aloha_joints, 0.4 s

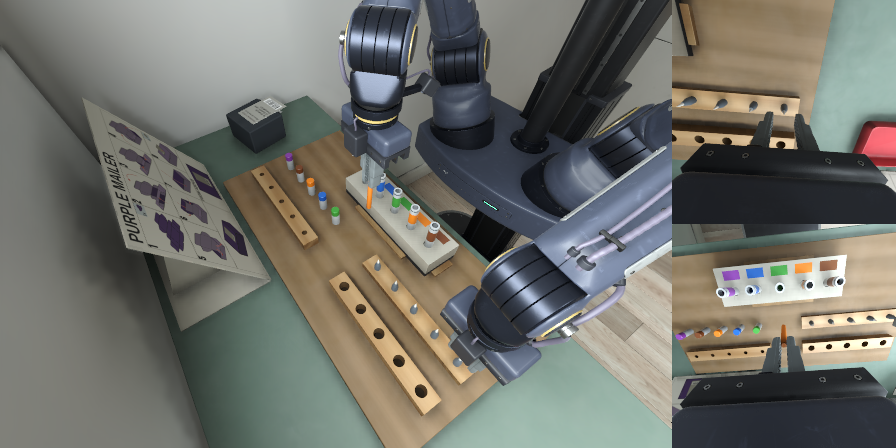R joints -28 33 2 83 -19 74 40, 469 -41 207, 0 0 -100, 6 100 0, 8. L joints -1 35 -3 88 -22 58 6, 517 248 87, 0 0 -100, 6 100 0, 30. Torso joints 466. Camera 742 252 611, -33 -50 -80, -80 59 -4
[-0.015, 0.614, -0.056, 1.543, -0.379, 1.007, 0.113, 0.27, -0.484, 0.572, 0.030, 1.457, -0.336, 1.300, 0.692, 0.07, 0.466]

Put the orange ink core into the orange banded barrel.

[-0.015, 0.615, -0.056, 1.542, -0.379, 1.007, 0.113, 0.27, -0.626, 0.522, 0.066, 1.555, -0.312, 1.306, 0.867, 0.00, 0.466]
